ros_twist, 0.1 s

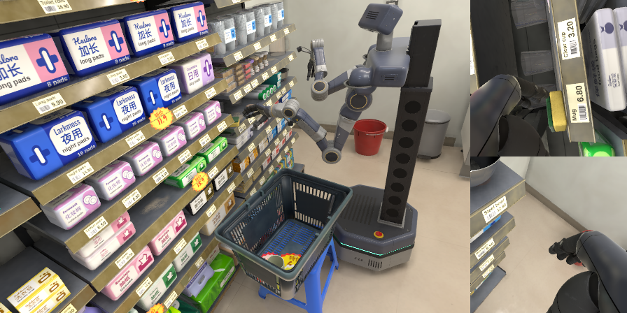R 478 -344 942, 18 15 -97, 19 -98 -11, 96, tips 15 -12 123, 21 106 124, 4 106 125, -13 107 122, -28 104 102. L 577 297 906, 72 50 -48, -65 73 -22, 96, tips 15 12 123, 21 -104 125, 4 -106 125, -12 -107 122, -28 -104 102. Camera -108 1431 1508, 50 -70 -51, -85 -51 -14

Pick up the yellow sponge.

right_twist: {linear: {x: 0.000, y: 0.000, z: 0.000}, angular: {x: 0.00, y: 0.00, z: 0.00}}
right_gripper: {position: 0.096}
right_thumb: {thumb_x: 0.000, thumb_y: 0.000, thumb_z: 0.000}
right_index: {index_x: 0.000, index_y: 0.000, index_z: 0.000}
right_middle: {middle_x: 0.000, middle_y: 0.000, middle_z: 0.000}
right_ring: {ring_x: 0.000, ring_y: 0.000, ring_z: 0.000}
right_little: {little_x: 0.000, little_y: 0.000, little_z: 0.000}
left_twist: {linear: {x: 0.091, y: -0.134, z: -0.005}, angular: {x: 0.35, y: 0.30, z: -0.40}}
left_gripper: {position: 0.096}
left_thumb: {thumb_x: 0.000, thumb_y: 0.000, thumb_z: 0.000}
left_index: {index_x: 0.000, index_y: 0.000, index_z: 0.000}
left_middle: {middle_x: 0.000, middle_y: 0.000, middle_z: 0.000}
left_ring: {ring_x: 0.000, ring_y: 0.000, ring_z: 0.000}
left_little: {little_x: 0.000, little_y: 0.000, little_z: 0.000}
